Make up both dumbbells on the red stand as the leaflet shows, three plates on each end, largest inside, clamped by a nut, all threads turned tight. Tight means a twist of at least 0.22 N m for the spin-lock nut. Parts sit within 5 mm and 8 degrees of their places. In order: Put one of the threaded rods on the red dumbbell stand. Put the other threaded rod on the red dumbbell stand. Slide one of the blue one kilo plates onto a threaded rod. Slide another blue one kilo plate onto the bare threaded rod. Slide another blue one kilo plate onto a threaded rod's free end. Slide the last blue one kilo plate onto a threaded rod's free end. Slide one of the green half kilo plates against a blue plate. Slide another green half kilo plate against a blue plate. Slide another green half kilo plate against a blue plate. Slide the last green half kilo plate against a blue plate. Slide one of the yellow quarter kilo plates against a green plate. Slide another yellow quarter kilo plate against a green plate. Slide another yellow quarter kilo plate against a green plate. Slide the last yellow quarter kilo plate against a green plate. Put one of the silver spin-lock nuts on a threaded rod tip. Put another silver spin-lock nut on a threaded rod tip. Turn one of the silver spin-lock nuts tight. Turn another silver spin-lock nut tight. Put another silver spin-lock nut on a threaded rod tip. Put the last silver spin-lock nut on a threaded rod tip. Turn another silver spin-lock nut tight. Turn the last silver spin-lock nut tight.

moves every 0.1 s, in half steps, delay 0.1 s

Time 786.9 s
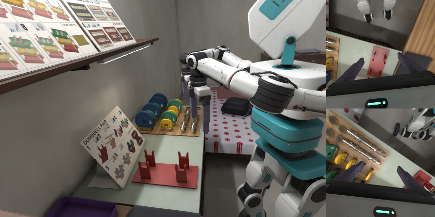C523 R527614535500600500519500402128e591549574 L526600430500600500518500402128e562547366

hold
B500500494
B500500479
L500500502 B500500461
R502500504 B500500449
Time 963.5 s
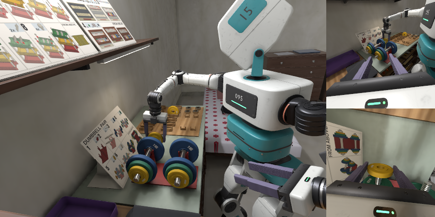C523 R470650484490599502597511477093e514576548 L545603358441530575579500562064e657573324

R494498479
R496498478
R496500482
R499500490
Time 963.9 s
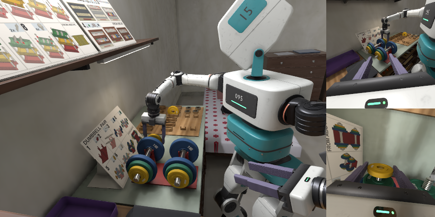C523 R469651479491600501597510478093e512577544 L545603358441530575579500562064e657573324

R500498496
hold
hold
R496498482
R492498465
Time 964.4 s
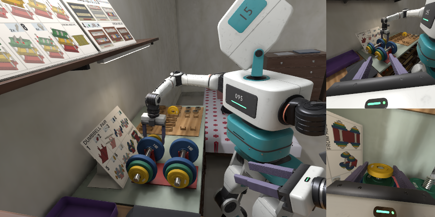C523 R469651478490600501597510478093e511577543 L545603358441530575579500562064e657573324

R492498463
R493500475500500500519
R496500486
R500498496
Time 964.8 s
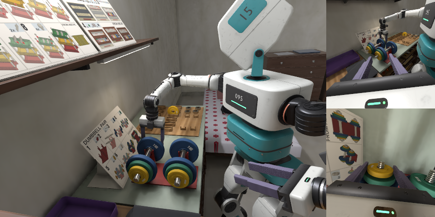C523 R467651472491600502597509478093e508577537 L545603358441530575579500562064e657573324

hold
hold
hold
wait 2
R503482506
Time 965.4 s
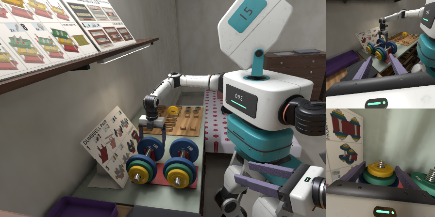C523 R467651471491600501597509478112e507577537 L545603358441530575579500562064e657573324

R508460513
R513446527
R519446546
R522464572
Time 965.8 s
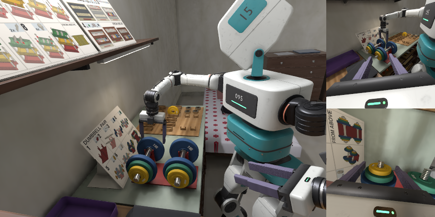C523 R468643474490600501597510478112e509574540 L545603358441530575579500562064e657573324

R526486592500502498500e554494570
R527498602500502496500
R528502604
R528504604502502496500
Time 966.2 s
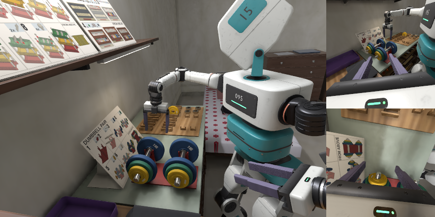C523 R474638493491600501597509477112e521573555 L545603358441530575579500562064e657573324

R528502604
R528502604
R528502604500500496500
R528502604
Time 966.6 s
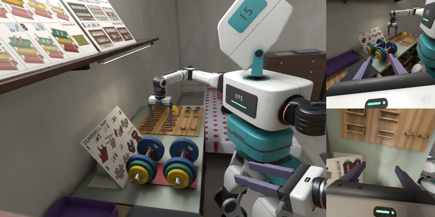C523 R480639516493600501597507476112e538577568 L545603358441530575579500562064e657573324

R528500604502502498500
R527500602502502498500
R527502602
R528502604502502498500
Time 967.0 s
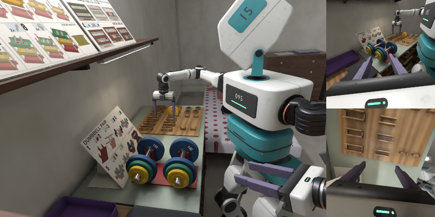C523 R486639539495600500597505476112e555579575 L545603358441530575579500562064e657573324

R528502604502502498500e553512508
R526502604500502496500e545516505
R526502604
R528502604
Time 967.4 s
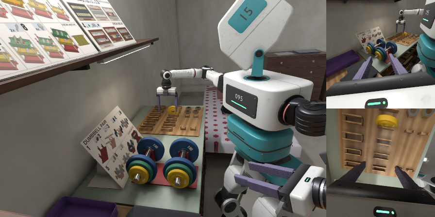C523 R492639562497600500597503475112e567582578 L545603358441530575579500562064e657573324

R530502603502502498500
R528500604
R525502600502502498500
R522508590
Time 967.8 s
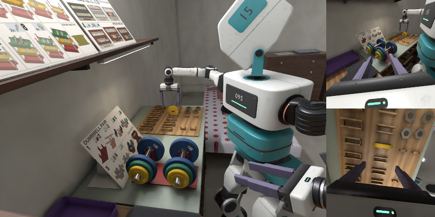C523 R498640585498600499596502474112e574582578 L545603358441530575579500562064e657573324

R518514574502500498500
R511514547e498508498
R504510520e498508500
R501506506
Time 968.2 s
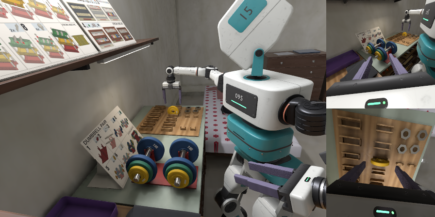C523 R502642600500600499596500473112e574583578 L545603358441530575579500562064e657573324

hold
hold
hold
R498514500
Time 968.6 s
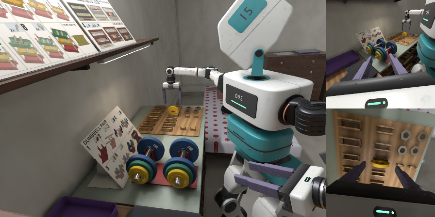C523 R502643602500600500596500473112e574583578 L545603358441530575579500562064e657573324

R496532500
R498556500
R498574500
R500574500
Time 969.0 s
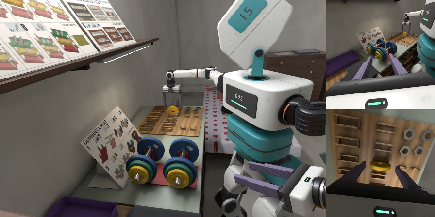C523 R502652602500600500596500473112e574583578 L545603358441530575579500562064e657573324

R500562500500500500500
R500544500
R500526500
R500512500
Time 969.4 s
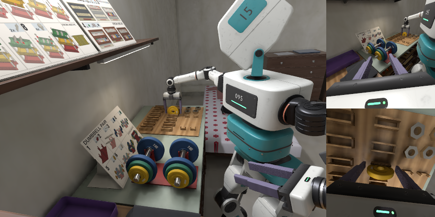C523 R502665602500600500596500473112e572583578 L545603358441530575579500562064e657573324

hold
hold
R500498500500500500467
hold
hold
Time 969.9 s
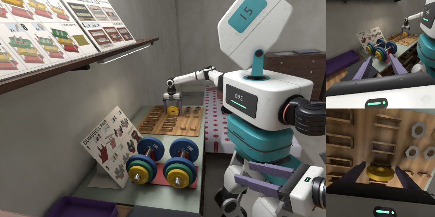C523 R502665602500600500596500473112e572583578 L545603358441530575579500562064e657573324

hold
hold
R500500500
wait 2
R500480500
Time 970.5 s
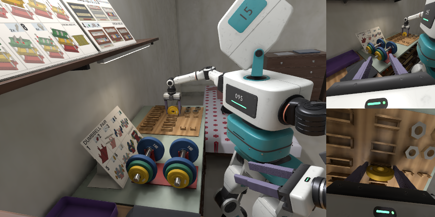C523 R502665602500600500596500473093e572583578 L545603358441530575579500562064e657573324

R500458498
R501438490e510502501
R503430475e514506500
R506446447500500498500e516506500
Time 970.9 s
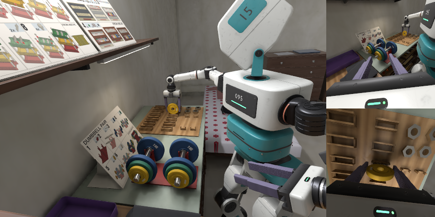C523 R502657601500600500596500473093e574583578 L545603358441530575579500562064e657573324

R511470420499500494500
R513486404497498494500
R515492396497498494500
R516496392497500494500
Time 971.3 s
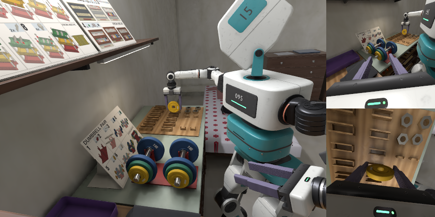C523 R504649585502600501597498474093e578583578 L545603358441530575579500562064e657573324

R514496392495500494500e496500500
R514496392495498494500e486506500
R514496392495498494500
R514496392497500494500
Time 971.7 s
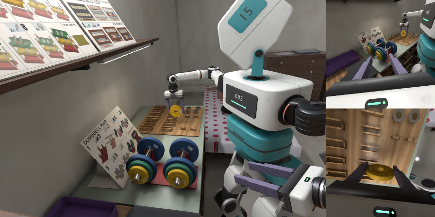C523 R507648562506600499597494475093e577583578 L545603358441530575579500562064e657573324

R514498392497500492500
R514502394
R514506394495498494500
R514506392495498494500
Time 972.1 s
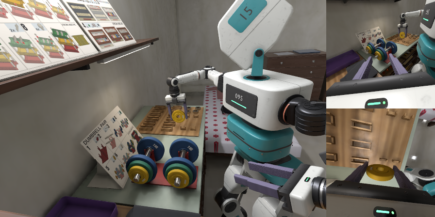C523 R510648539510600499596490475093e568581578 L545603358441530575579500562064e657573324

R512506392497500494500
R514506394497500494500
R514504394495498494500
R515504396495498494500
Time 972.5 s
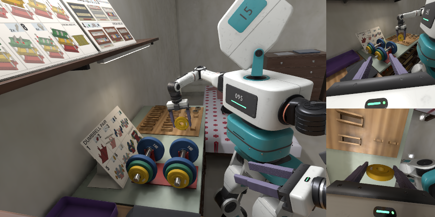C523 R514650515514599498596486476093e552579575 L545603358441530575579500562064e657573324

R514506394497500494500e406488454 Le498500500
R510508394498500496500e405484442
R507508397498500496500
R500510405
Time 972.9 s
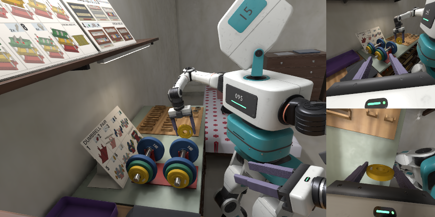C523 R516651495517598497596482476093e531577564 L545603358441530575579500562064e657573324

R491512420498500498500
R490510449
R493504477
R497500492
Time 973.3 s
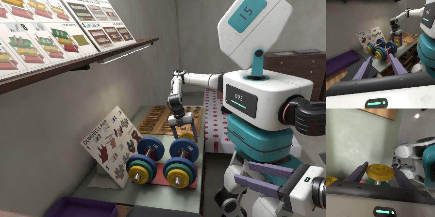C523 R516654475520598496595480477093e517577551 L545603358441530575579500562064e657573324

hold
hold
hold
R497496492498498500500
R494496485
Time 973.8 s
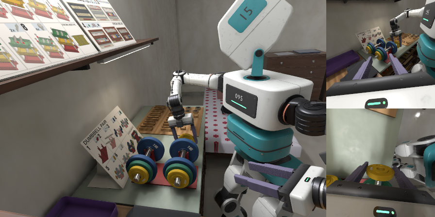C523 R516654474519598496595480477093e516577550 L545603358441530575579500562064e657573324

R494496479498500500500
R494498479
R494498479
R496498480
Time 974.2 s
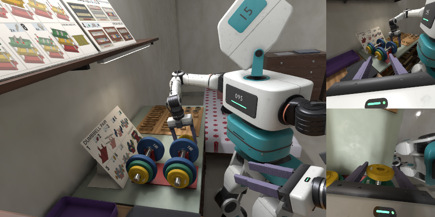C523 R515654470519598494595480477093e514577547 L545603358441530575579500562064e657573324

R497498488
hold
hold
hold
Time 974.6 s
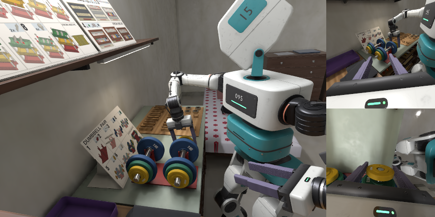C523 R514654467519598494595480477093e512577545 L545603358441530575579500562064e657573324

R496498480
R492498463
R490498465e480492468
R493500475500500500519
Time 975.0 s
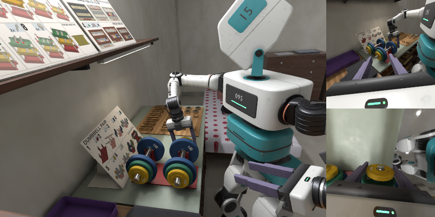C523 R513654463519598494595480477093e510578541 L545603358441530575579500562064e657573324

R496498486
hold
hold
hold
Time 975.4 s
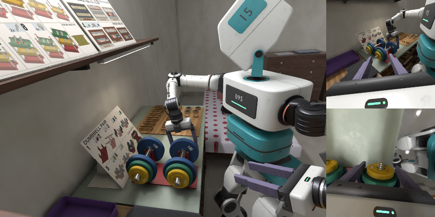C523 R512654460519598495595480477112e508577537 L545603358441530575579500562064e657573324

hold
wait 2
R500502502
hold
hold
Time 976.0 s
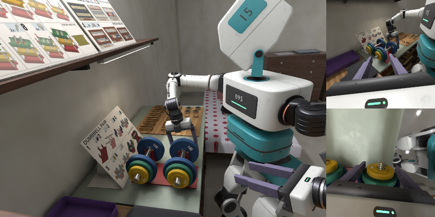C523 R512654460519598494595480477112e508577537 L545603358441530575579500562064e657573324

hold
R499480506
R495454513500500500460
R492426519500500500460
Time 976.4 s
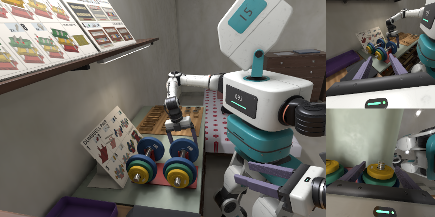C523 R512651461519598494595480477112e508576538 L545603358441530575579500562064e657573324

R491410525500500500460
R494422535
R497448549502502502460e531478543
R496480575502504502471
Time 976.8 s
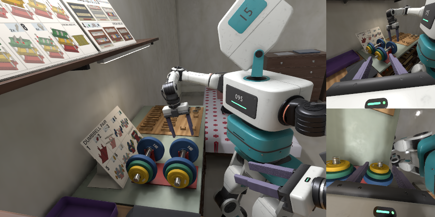C523 R510634468518598494595481477078e513570544 L545603358441530575579500562064e657573324

R497502597502506502500
R498512609502506502500
R500514611502506504500
R502514608502506504500
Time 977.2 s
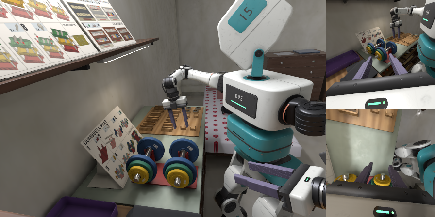C523 R509634489516599494595483473060e526572560 L545603358441530575579500562064e657573324

R502514608504506502500
R504514610504506502500
R506514610504506504500
R510514610504506504500
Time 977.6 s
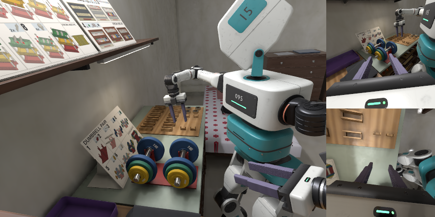C523 R510637510514599494594485469060e547578573 L545603358441530575579500562064e657573324

R514514607502506504500
R516514607502506504500e590526512
R520514608504506504500
R524516606504506504500
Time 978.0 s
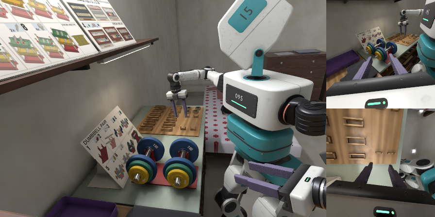C523 R513640537510599495592488463060e568583578 L545602358441530575579500562064e657573324

R530516605504508504500
R532514603502506504500e574496494
R536514603502506504500
R540514602504506504500
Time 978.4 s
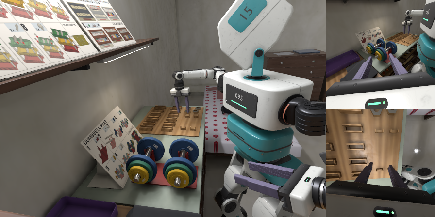C523 R520644560508600495591491459060e587585578 L545603358441530575579500562064e657573324

R543514600504506504500
R545514598504508504500
R549514595502508502500e545510485
R551514595502506502500
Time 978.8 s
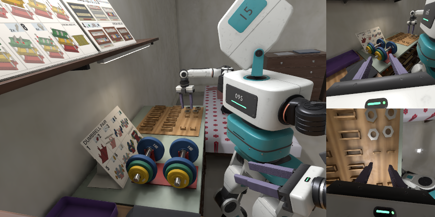C523 R530647582505600497588494454060e600584575 L545603358441530575579500562064e657573324

R553514595504506504500
R557512594504506504500
R559512592502506504500
R558514590502506504500e515508492
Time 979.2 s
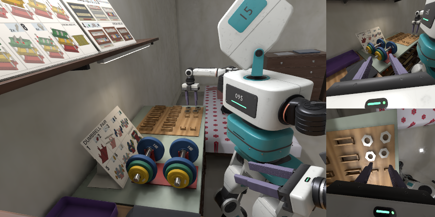C523 R542650603502600498586497450060e607585572 L545603358441530575579500562064e657573324

R558516588504506502500
R549524575504506502500
R536530556
R520526532502502502500
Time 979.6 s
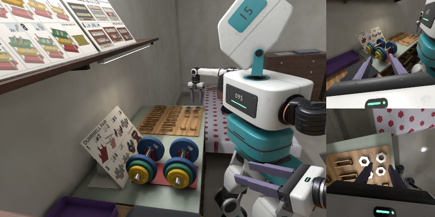C523 R553653620500600499584499446060e609587571 L545603358441530575579500562064e657573324

R508516513
R502508504
hold
hold
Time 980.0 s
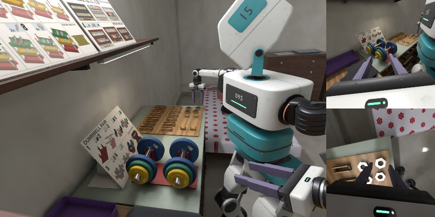C523 R556657624500600499584500446060e609588571 L545603358441530575579500562064e657573324

hold
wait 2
R500514500
R500530500
R500544500
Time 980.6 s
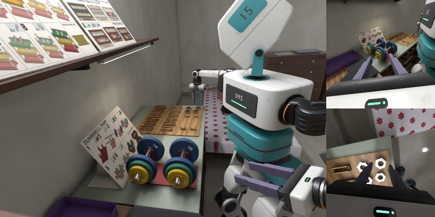C523 R556660624500600500584500446060e609588571 L545603358441530575579500562064e657573324

R500550500
R500542500502498498500
R500526500
R500512498500500500500
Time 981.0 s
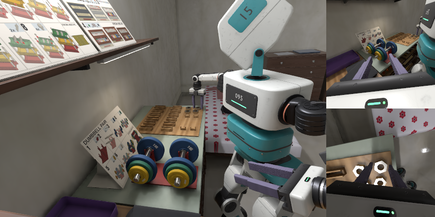C523 R556668624500600500584500446060e608591571 L545603358441530575579500562064e657573324

hold
hold
R500500500500500500471
hold
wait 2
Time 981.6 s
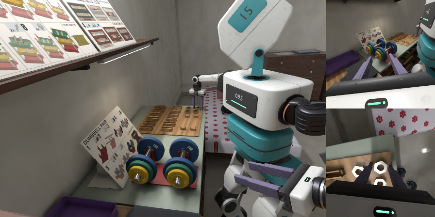C523 R556670624500600500584500446060e608592571 L545603358441530575579500562064e657573324

hold
hold
hold
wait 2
Re500472504
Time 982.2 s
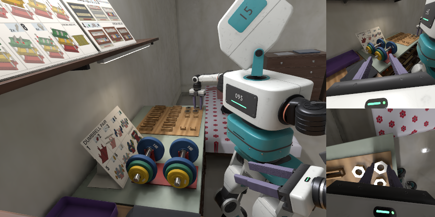C523 R556670624500600500584500446044e608592571 L545603358441530575579500562064e657573324

Re497448508
Re495448507
Re491450507
Re487452506
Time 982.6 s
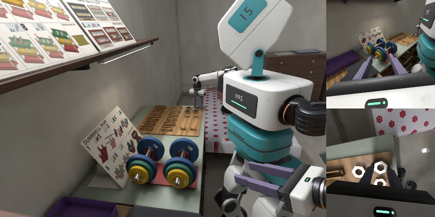C523 R556670624500600500584500446044e607584572 L545603358441530575579500562064e657573324

Re483452506
R500500502e479454506
R500488502e482454502 L493500507
R500468500e496460496 L482496522502504502500
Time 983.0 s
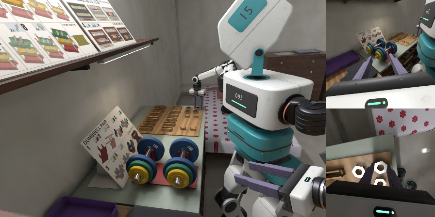C523 R556670624500600500584500446044e603573574 L545603358441530575579500562064e657573324

R489454493502496502500e509472493 L467492544504506502500
R476452485505492506500e517476490 L451488564506508503500
R453464473507486511500e517480490 L442486577506510503500
R423478462510478517500 L439484583509510505500
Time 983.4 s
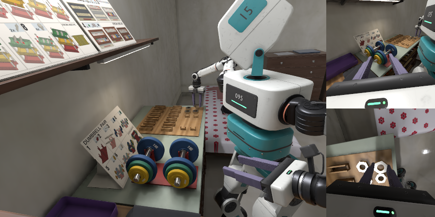C523 R554663623499600501585501448044e604566572 L539601365443528577580499559064e650574319

R405484456514474519500 L441484585509510505500
R398484453514476519500 L443484587508510503500
R398482451512476521500 L447486586508510503500
R398478449511476523500 L450484590509510505500
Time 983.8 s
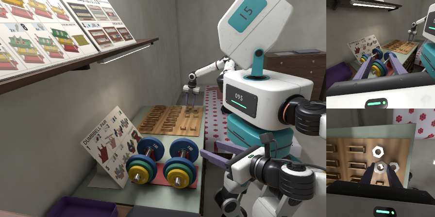C523 R534657613485598510592518465044e605564571 L525598386450521584586498551064e631578310

R401476447510476521500 L454484592507510505500
R403474444510476521500 L458484593507508505500
R405472442509478523500 L460484595509508505500
R409468440509478523500e487514508 L466484596509510505500e395512512
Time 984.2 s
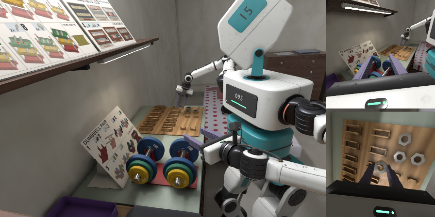C523 R512652601467593514592535485044e602564572 L514594406457515589590499544064e608583307

R411466438509476523500e485516508 L471484598508510503500
R414464433509476523500e481514508 L473484600508510503500
R416462431509478523500e479512508 L475486599509510505500
R417458427507478525500e479514508 L479486599507510505500
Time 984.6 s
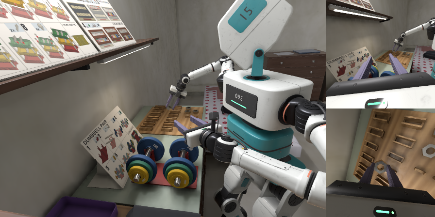C523 R492645588449585513586551504044e599566574 L508591428465507593593498536064e584586312

R421456426505478526500e479516508 L482486595506508503500
R425454424505478526500e477518509 L485488584506506503500
R431450421505476528500e477518507 L489492562504506504500
R435446419505476530500e479526506 L494496533
